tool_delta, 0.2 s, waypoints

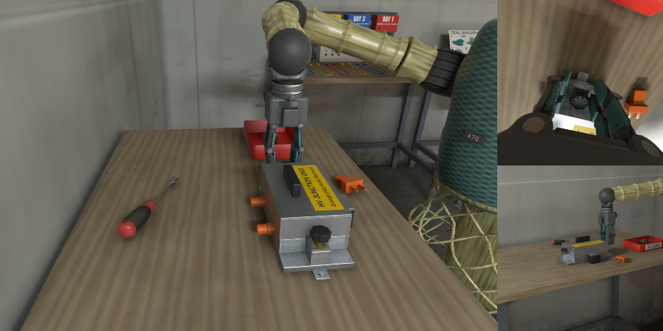R 83 336 720, 1 100 1, 99 -1 13, 43. Base. Camera 409, 1 44 90, 100 -2 0

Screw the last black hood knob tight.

R496503498501498493499 B500500501
